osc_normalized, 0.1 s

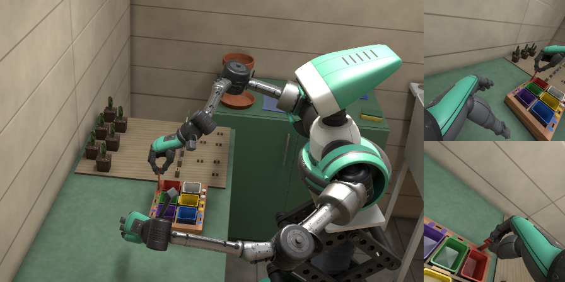R 591 -13 985, 10 -3 -99, 97 -20 10, 0, tips 15 41 124, 23 54 125, 7 53 125, -10 43 56, -22 42 51. L 621 251 983, -34 -61 -72, -87 49 0, 96, tips 15 12 123, 21 -106 124, 4 -106 125, -13 -107 122, -28 -104 102. Base. Camera 632 1388 1964, -12 -84 -52, -99 9 7

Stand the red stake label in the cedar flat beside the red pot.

[0.000, 0.001, -0.055, 0.014, 0.002, 0.028, 1.00, 0.000, 0.000, 0.000, 0.000, 0.000, 0.000, 0.000, 0.000, 0.000, 0.000, 0.000, 0.000, 0.000, 0.000, 0.000, 0.000, 0.000, 0.000, 0.000, 0.000, 0.000, -1.00, 0.000, 0.000, 0.000, 0.000, 0.000, 0.000, 0.000, 0.000, 0.000, 0.000, 0.000, 0.000, 0.000, 0.000, 0.000, 0.000, 0.000, 0.000]
